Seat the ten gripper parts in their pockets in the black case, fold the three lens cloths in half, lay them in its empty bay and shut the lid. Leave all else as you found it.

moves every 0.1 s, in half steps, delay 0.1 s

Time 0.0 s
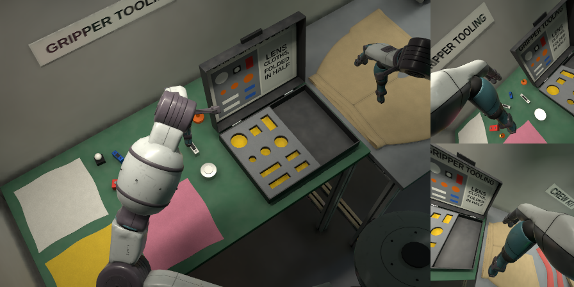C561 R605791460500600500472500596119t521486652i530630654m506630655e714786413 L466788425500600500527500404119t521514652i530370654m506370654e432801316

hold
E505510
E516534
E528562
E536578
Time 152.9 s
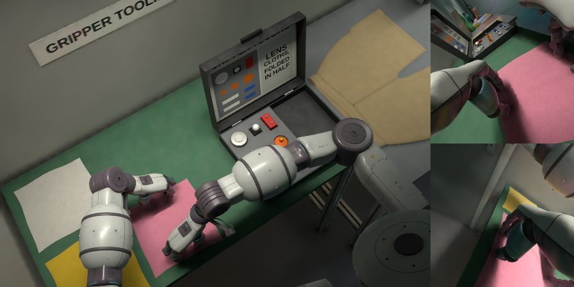C561 R465868355500600500414500449039t521527653i530588655m506584654e588812418 L439867398500600500414500449043t521472654i530412655m506406655e428815278

Rt500505500i500495500m500495500 Lt500494500
R497508500t500505500i500496500m500495500 Lt500494500
Rt500506499i500496500 L497506500
R497506500t500508499i500495500m500495500 Lt500494499
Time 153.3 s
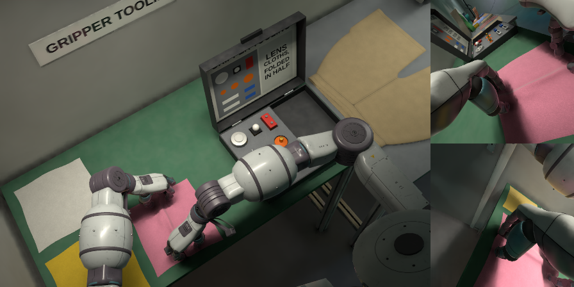C561 R465868355500600501414500449033t521528654i529584655m506579654e588812418 L439867398500600500414500449039t521468654i530411655m506406655e428815278

Ri500495500m500495500 Lt500493499
Rt500505500i500494500m500495500 Lt500493499
Rt500504500i500494500m500495500
Ri500498499m500495500 Lt500497500m500499500
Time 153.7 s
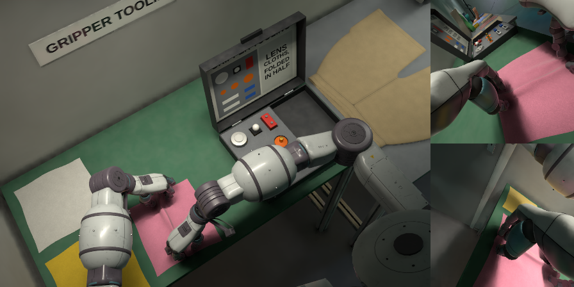C561 R464868355499600500414500449021t522535653i529581655m506573654e588812418 L439867398500600500414500449033t521462653i530411655m506406655e428815278

Rt500504500m500495500 Lt500497500
Rt500504500m500495500 Lt500497500
Rt500504500m500495500 Lt500496500
Rt500505500i501500500m500495500 Lt500495500
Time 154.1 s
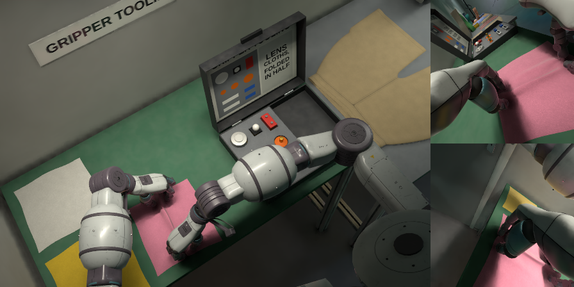C561 R465868355500600500414500449014t522539653i529580654m506568655e588812418 L439867398500600500414500449032t522460654i530411655m506406655e428815278

R499508502t500505500m500495500
Rt500506500m500495500 Lt500494499
R499506502t499507499 Lt500493499
Rt499508499i499500500
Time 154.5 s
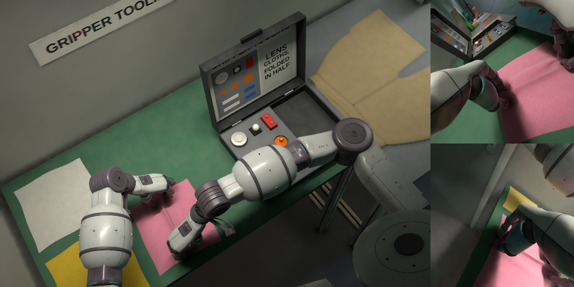C561 R465868355500600501414500449009t522541654i530580654m506562655e588812418 L438867398499600500414499449030t521459654i530412655m506405655e428815278

Rt499508499 Lt500493499
Rt500507499 Lt500493499
Rt500508499 Lt500493499
Rt500508499 Lt500493499
